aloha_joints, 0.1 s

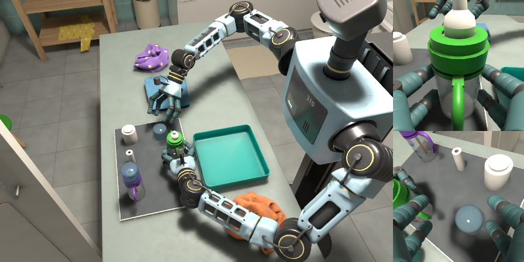R joints 54 81 -66 115 -84 35 -94, 516 -245 119, 52 53 -67, 54 -81 -22, 70, tips 19 -43 131, 19 43 131, -19 43 131, -19 -43 131. L joints 37 19 -55 81 -72 43 -164, 484 -113 71, 6 -97 -25, -100 -6 0, 49, tips 19 32 131, 19 -33 131, -19 -32 131, -19 31 131. Torso joints 682. Base. Camera 542 536 937, -13 -63 -76, -98 22 -2
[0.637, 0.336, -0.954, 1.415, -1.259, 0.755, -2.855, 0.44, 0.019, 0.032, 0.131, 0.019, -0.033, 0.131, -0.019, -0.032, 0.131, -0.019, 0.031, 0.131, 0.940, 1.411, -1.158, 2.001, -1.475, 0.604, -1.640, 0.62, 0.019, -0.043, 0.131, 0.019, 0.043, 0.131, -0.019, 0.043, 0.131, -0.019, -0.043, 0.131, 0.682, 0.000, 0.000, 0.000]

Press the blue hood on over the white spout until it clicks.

[0.636, 0.335, -0.953, 1.414, -1.257, 0.755, -2.858, 0.30, 0.019, 0.013, 0.127, 0.020, -0.005, 0.122, -0.018, -0.004, 0.123, -0.018, 0.004, 0.123, 0.864, 1.429, -1.163, 1.971, -1.347, 0.476, -2.099, 0.63, 0.019, -0.043, 0.131, 0.019, 0.043, 0.131, -0.019, 0.043, 0.131, -0.019, -0.043, 0.131, 0.682, 0.000, 0.000, 0.000]
